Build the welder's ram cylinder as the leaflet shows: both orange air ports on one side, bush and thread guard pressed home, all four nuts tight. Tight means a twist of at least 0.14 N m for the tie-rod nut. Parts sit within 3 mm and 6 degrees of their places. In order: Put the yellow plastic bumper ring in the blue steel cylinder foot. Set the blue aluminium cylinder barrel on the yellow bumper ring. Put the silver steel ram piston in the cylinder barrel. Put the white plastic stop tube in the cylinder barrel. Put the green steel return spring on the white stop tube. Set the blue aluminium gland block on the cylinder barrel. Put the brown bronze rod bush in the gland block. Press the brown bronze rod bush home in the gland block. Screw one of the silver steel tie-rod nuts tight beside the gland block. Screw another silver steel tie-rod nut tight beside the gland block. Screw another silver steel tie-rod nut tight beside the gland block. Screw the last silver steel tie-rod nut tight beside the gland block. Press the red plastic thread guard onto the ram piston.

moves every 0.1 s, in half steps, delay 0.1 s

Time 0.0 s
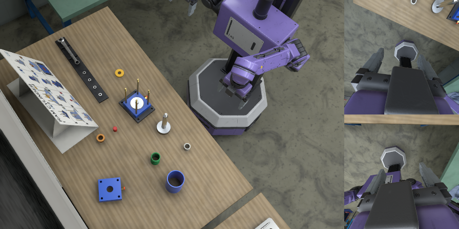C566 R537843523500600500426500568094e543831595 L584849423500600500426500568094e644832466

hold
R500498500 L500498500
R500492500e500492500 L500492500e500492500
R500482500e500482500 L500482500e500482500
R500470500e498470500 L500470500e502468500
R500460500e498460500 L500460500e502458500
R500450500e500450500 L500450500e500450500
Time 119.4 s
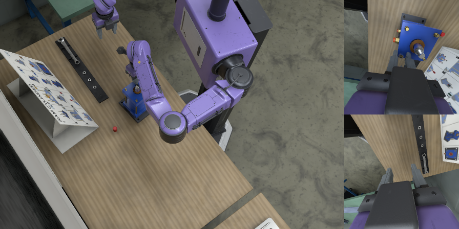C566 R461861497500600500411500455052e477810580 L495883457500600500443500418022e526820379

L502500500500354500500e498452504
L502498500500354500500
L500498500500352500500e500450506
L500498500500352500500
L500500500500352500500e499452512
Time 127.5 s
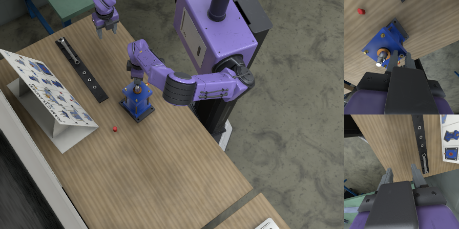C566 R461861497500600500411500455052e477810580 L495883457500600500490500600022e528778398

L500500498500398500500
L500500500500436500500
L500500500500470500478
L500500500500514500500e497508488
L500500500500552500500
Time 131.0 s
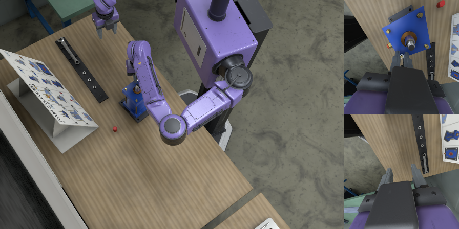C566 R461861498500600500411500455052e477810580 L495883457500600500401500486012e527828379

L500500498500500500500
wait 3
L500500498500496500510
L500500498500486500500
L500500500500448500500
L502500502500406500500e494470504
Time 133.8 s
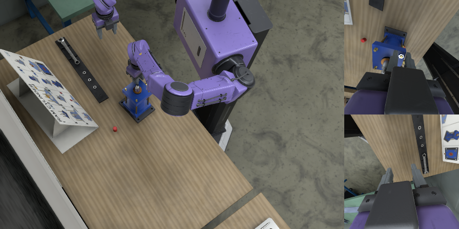C566 R461861497500600500411500455052e477810580 L495884457500600500550500586022e527785392

L500498498500352500500
L500500498500356500500e513446551
L500500500500374500500
L500500500500398500500e510464541
L500498500500434500500
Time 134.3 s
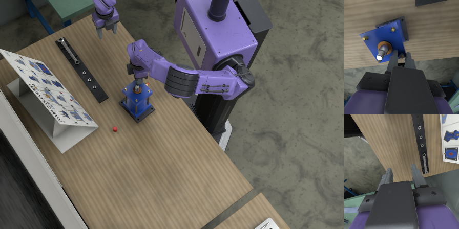C566 R461861497500600500411500455052e477810580 L495884457500600500456500590022e529775402

L500498500500470500478
L500500500500514500500
L500500500500552500500e493522476
L500500498500592500500
L500500498500620500500e487550447
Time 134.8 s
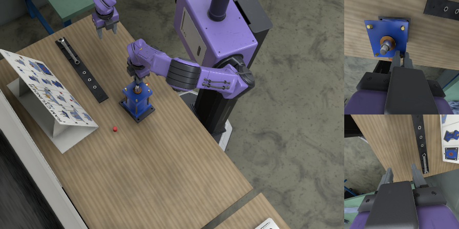C566 R461861498500600500411500455052e477810580 L495883457500600500452500588012e529776401

L500500500500638500500
L500500500502644500500e487562445
L500500500502646500500
L500500500502646500500e491564453
L500502500500648500500
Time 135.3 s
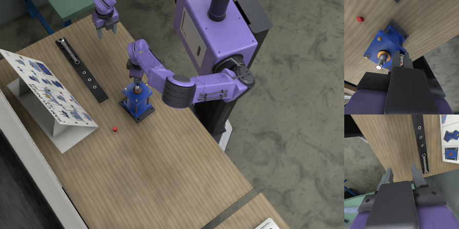C566 R461861497500600500411500455052e477810580 L495883457500600500545500589012e526787391

L500502500500648500500e494562464
L500502500500648500500
L500502500500646500500e496562470
L500502500500646500500
L500502500500648500500e497560476
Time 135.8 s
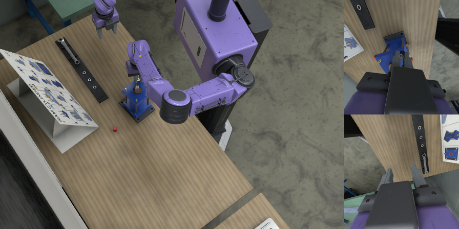C566 R461861498500600500411500455052e477810580 L495883457500600500600500506012e525799384

L500502500500648500500
L500502500500648500500e499558484
L500502500500648500500
L500502500500646500500e501554488
L500502500500646500500e503558486
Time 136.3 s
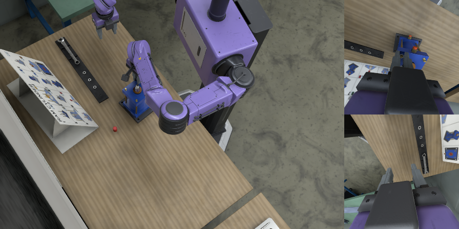C566 R461861498500600500411500455052e477810580 L495883457500600500555500417012e525810381

L502502500500648500500
L502502500500648500500e502552492
L502502500500648500500e504552494
L502502500500648500500
L502502498500648500500e504552500
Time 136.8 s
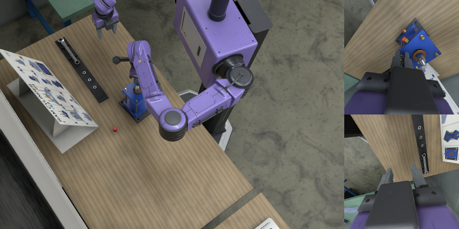C566 R461861498500600500411500455052e477810580 L495884457500600500456500410012e526820379

L500502498500648500500
L500502498500640500500e506550500
L500502498500602500500
hold
hold
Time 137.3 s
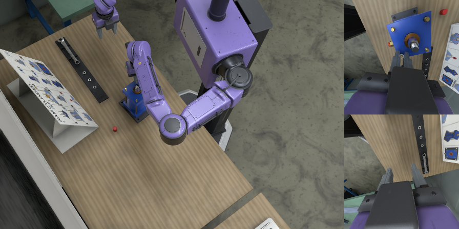C566 R461861498500600500411500455052e477810580 L495884457500600500402500481012e527828379

hold
hold
hold
L500502498498498500510
L500502498498488500500
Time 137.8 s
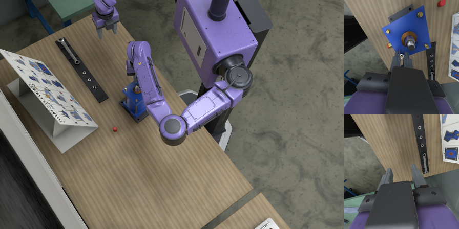C566 R461861498500600500411500455052e477810580 L495884457500600500401500486017e527829379

L500500500500448500500e498484498
L502498502500406500500
L502498502500372500500e496462498
L502500500500358500500
L500500500500354500500e496454500
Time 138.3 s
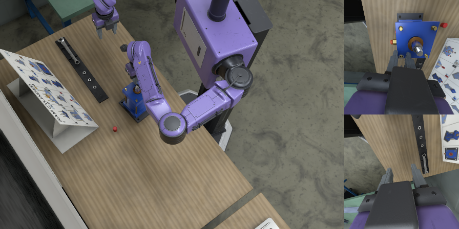C566 R461861498500600500411500455052e477810580 L495884457500600500428500431022e526823379

L500500500500354500500
L500500500500354500500e496454506
L500498500500354500500
L500498500500352500500e500454504
L500498500500352500500
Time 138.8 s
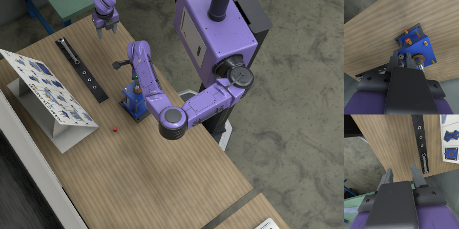C566 R461861497500600500411500455052e477810580 L495884457500600500522500402022e525813380

L500500500500352500500e499452510
L500500500500354500500
L500500500500354500500e501448514
L500498500500354500500e501448518
L500498500500352500500
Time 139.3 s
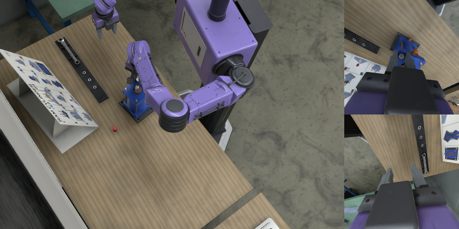C566 R461861497500600500411500455052e477810580 L495884457500600500595500470022e525802383

L500500500500352500500e503448522
L500500498500352500500
L502500500500354500500e505448526
L500498500500354500500
L500498500500354500500e506446534
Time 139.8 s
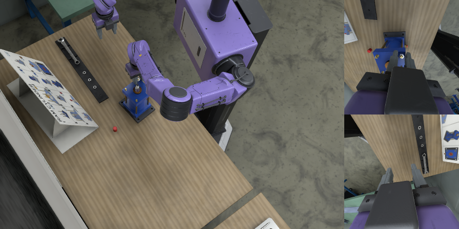C566 R461861497500600500411500455052e477810580 L495884457500600500574500567022e526791389

L500500500500354500500
L500500500500352500500e510446541
L500500498500352500500
L500500498500356500500e511446549
L500498500500374500500
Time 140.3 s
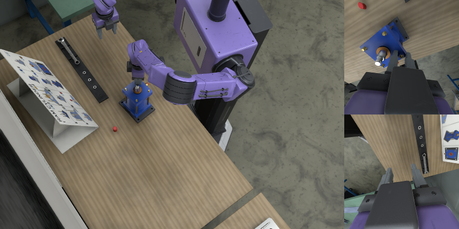C566 R461861497500600500411500455052e477810580 L495884457500600500480500598022e528779398

L500498500500398500500
L500498500500436500500
L500500500500472500478e504492508
L500500500500514500500
L500500500500550500500
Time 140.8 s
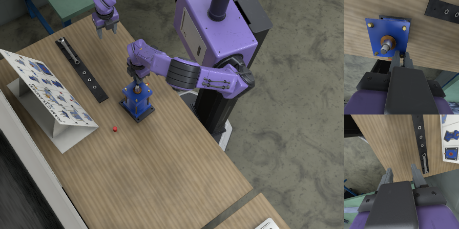C566 R461861498500600500411500455052e477810580 L495884457500600500441500581012e529774403

L500500500500590500500e490536457
L500500500502620500500
L500500500502638500500e487558443
L500500500502644500500e489560447
L500500500500646500500e491560451
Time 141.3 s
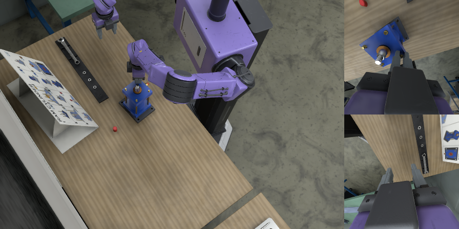C566 R461861497500600500411500455052e477810580 L495884457500600500516500599012e527783394

L500500500500646500500
L500500500500646500500e492562461
L500500500500646500500
L500500500500646500500e496560466
L500500500500646500500
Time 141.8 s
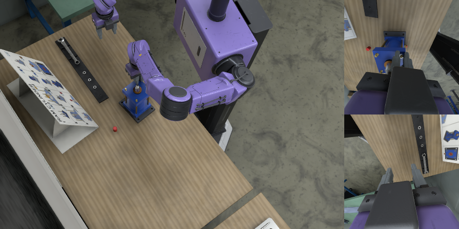C566 R461861497500600500411500455052e477810580 L495884457500600500593500537012e525795386

L500500500500646500500e497560474
L500500500500646500500
L500500500500646498500e499556480
L500500500500648500500
L500500500500648500500e501556484
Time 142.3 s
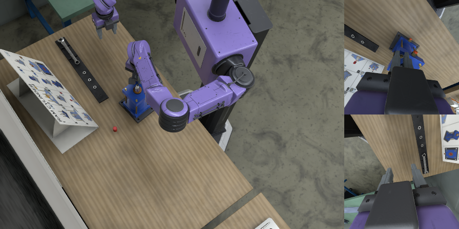C566 R461861497500600500411500455052e477810580 L495884457500600500579500439012e525806382

L502500500500648500500
L502500500500646500500e503554488
L502500500500646500500
L502500500500646500500e503552490
L502500500500648500500
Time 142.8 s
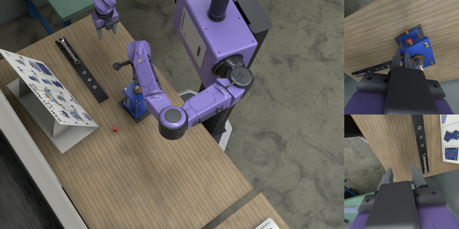C566 R461861498500600500411500455052e477810580 L495884457500600500488500401012e525816380

L502500500500648498500e504556496
L502500500500640498500
L500500500500600500500
L500500500500556500500
hold
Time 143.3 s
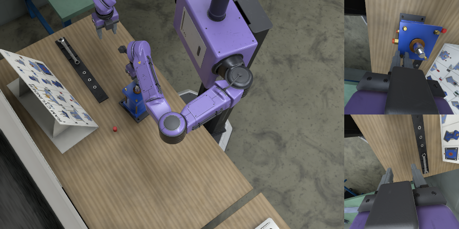C566 R461861497500600500411500455052e477810580 L495884457500600500418500443012e526824379

hold
hold
hold
L500500500500500500510
hold
hold
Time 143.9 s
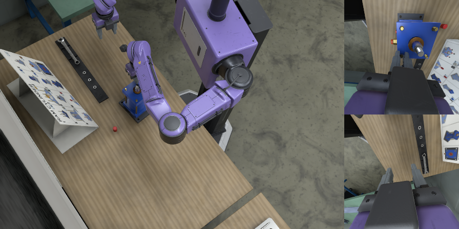C566 R461861497500600500411500455052e477810580 L495884457500600500417500445022e526825379

L502500500
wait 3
R492512496500486500500 L500474500
R482528491500470500496 L500446496
R469552484500446500500 L501416486e509450484
R457570478500422500497 L502404466e522448473
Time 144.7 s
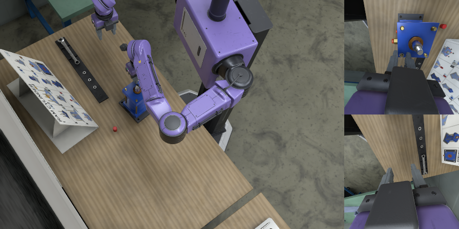C566 R460864497500600500415500447048e476811578 L495879457500600500417500445022e526820378

R444592471500400500500 L506420430
R434608466500382502496 L508442392
R428620464500370502500e475566454 L512468360
R426624462498366502497e477576449 L515482345
R424624462498366502500e481576447 L517488339
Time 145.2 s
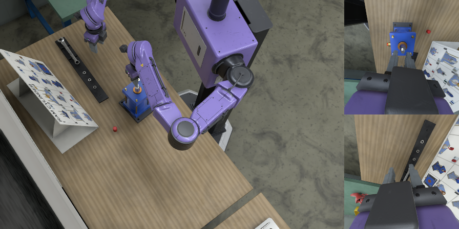C566 R447884491501600501474501403038e470822569 L496866439499600500416499445022e541815365

R428622464498372502500e485574443 L521490337
R440614471498388502500 L527492337
R453604477498408502500 L535492340
R471588484498440502500 L545492342
R482572491498468504497 L555492345e638510476
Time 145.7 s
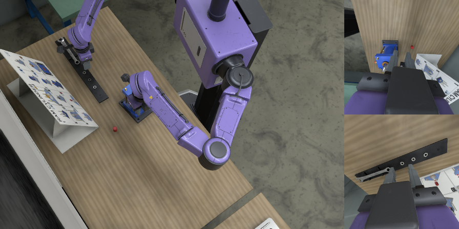C566 R435907485501600501552500414038e467835559 L500864407499600500416500445022e568817352

R492546496498488504497 L564492351
R496524500500498502497 L570492360
L562492387
Re500502498 L547496419e572516506
Re500500500 L531498446e542528506
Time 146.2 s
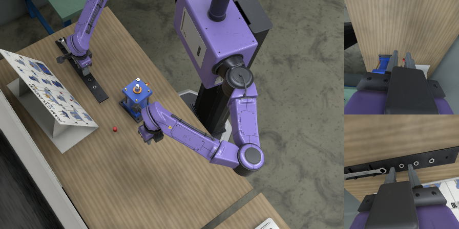C566 R433915484500600500559500419035e467837557 L512862379499600500416499445022e592818351

L518500469e524526503
hold
hold
hold
hold
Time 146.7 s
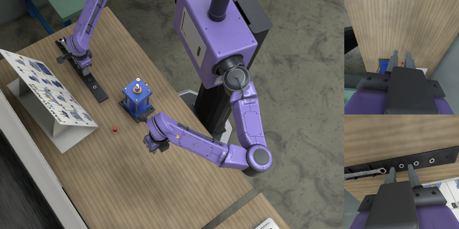C566 R433915484500600500559500419035e467837557 L515861374500600500417499445022e595821351

hold
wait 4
R500514500
R500528502498500500500
R502540502
R502538502e506522496
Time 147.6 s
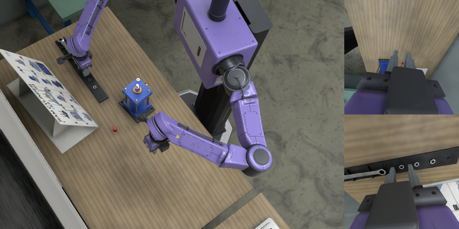C566 R433918484500600500559500419035e468839557 L515862374500600500417500445022e594821351

R500526500
hold
hold
hold
hold
R500500500500498500465
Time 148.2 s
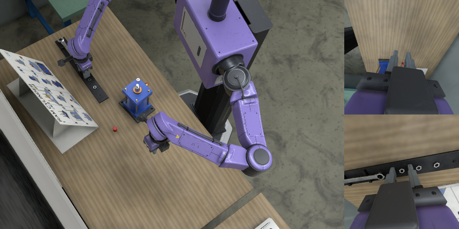C566 R433921484500600500559500419035e468841556 L515862374500600500417500445022e594821351

hold
hold
hold
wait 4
R502476500
R502448500
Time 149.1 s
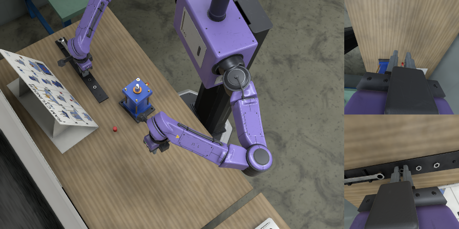C566 R433921484500600500559500420012e468841556 L515862374500600500417500445022e594821351

R502414498
R506392496e493456518
R515382489e493456514
R525382481502498500500e492458504
R540392468502478500500
